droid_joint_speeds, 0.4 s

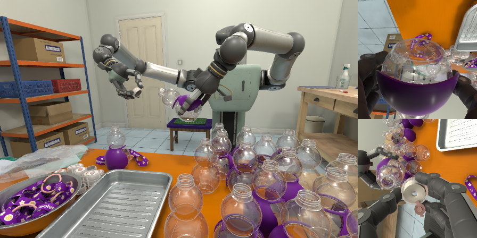R joints 134 69 -116 78 -69 54 -156, 586 -389 998, 33 73 -60, 19 -67 -72, 34, tips 0 -30 144, 23 6 148, 0 22 146, -23 7 147. L joints 116 -2 -110 55 -44 56 -15, 606 -180 942, -14 -61 -78, 98 -20 -3, 87, tips 0 53 144, 23 -47 147, 0 -52 147, -23 -46 147. Torso joints 496. Camera 1229 -74 1061, -95 -21 -25, -21 98 -2

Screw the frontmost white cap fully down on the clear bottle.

[-0.42, 0.12, 0.41, 0.29, 0.60, 0.18, 0.40, 0.85, 0.000, 0.000, 0.000, 0.000, 0.000, 0.000, 0.000, 0.000, 0.000, 0.000, 0.000, 0.000, 0.00, 0.00, 0.00, 0.00, 0.00, 0.00, 0.00, 0.43, 0.000, 0.000, 0.000, 0.000, 0.000, 0.000, 0.000, 0.000, 0.000, 0.000, 0.000, 0.000, 0.000]
